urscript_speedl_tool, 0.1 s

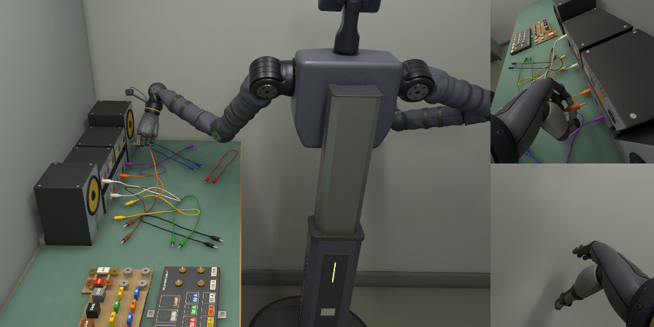R 548 726 1755, -1 71 71, -1 -71 71, 96, tips 15 -12 123, 21 106 124, 4 106 125, -13 107 122, -28 104 102. L -390 816 1599, -32 94 7, -4 -9 100, 1, tips 18 -34 106, 19 -57 108, 7 -45 63, -10 -43 56, -22 -42 51. Base. Camera 929, 1 48 88, 100 -2 0

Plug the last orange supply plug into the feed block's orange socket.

speedl(in_tool([0.000, 0.000, 0.000, 0.00, 0.00, 0.00]), a=5) # right
rq_move(0) # right
set_thumb([0.000, 0.000, 0.000]) # right
set_index([0.000, 0.000, 0.000]) # right
set_middle([0.000, 0.000, 0.000]) # right
set_ring([0.000, 0.000, 0.000]) # right
set_little([0.000, 0.000, 0.000]) # right
speedl(in_tool([0.081, 0.002, 0.027, -0.01, -0.12, 0.03]), a=5) # left
rq_move(255) # left
set_thumb([0.000, 0.000, 0.000]) # left
set_index([0.000, 0.000, 0.000]) # left
set_middle([0.000, 0.000, 0.000]) # left
set_ring([0.000, 0.000, 0.000]) # left
set_little([0.000, 0.000, 0.000]) # left
set_base([0.000, 0.000, 0.00])
